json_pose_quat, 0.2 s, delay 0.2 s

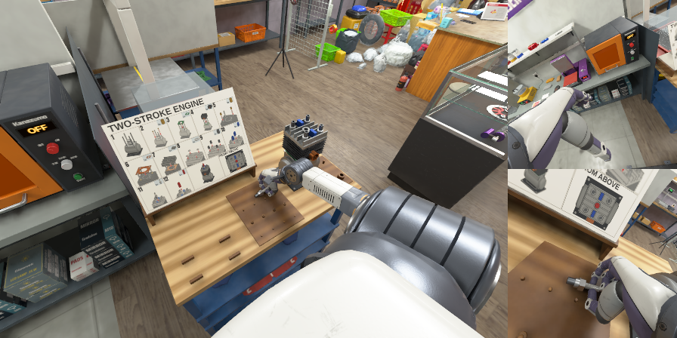R 472 -472 5, 5 20 -98, 96 -26 -1, 0, tips 17 35 106, 21 55 108, 7 43 67, -10 40 59, -21 40 54. L 395 467 514, 0 -17 -98, -100 -1 0, 96, tips 15 12 123, 21 -106 124, 4 -106 125, -13 -107 122, -28 -104 102. Base. Head -44 47. Camera 107 -56 725, 49 -48 -73, -70 -72 0
{"right": {"position": [0.472, -0.472, 0.005], "rotation": [0.066, -0.790, -0.604, -0.082], "gripper": 0.000, "thumb": [0.017, 0.035, 0.106], "index": [0.021, 0.055, 0.108], "middle": [0.007, 0.043, 0.067], "ring": [-0.010, 0.040, 0.059], "little": [-0.021, 0.040, 0.054]}, "left": {"position": [0.395, 0.467, 0.514], "rotation": [0.061, 0.706, -0.702, 0.062], "gripper": 0.096, "thumb": [0.015, 0.012, 0.123], "index": [0.021, -0.106, 0.124], "middle": [0.004, -0.106, 0.125], "ring": [-0.013, -0.107, 0.122], "little": [-0.028, -0.104, 0.102]}, "base": [0.000, 0.000, 0.000], "head": [-0.770, 0.819]}

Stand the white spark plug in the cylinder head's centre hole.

{"right": {"position": [0.472, -0.472, 0.013], "thumb": [0.019, 0.044, 0.101], "index": [0.021, 0.046, 0.102], "middle": [0.007, 0.043, 0.064], "ring": [-0.010, 0.042, 0.057], "little": [-0.021, 0.041, 0.051]}, "left": {"position": [0.396, 0.467, 0.514]}}
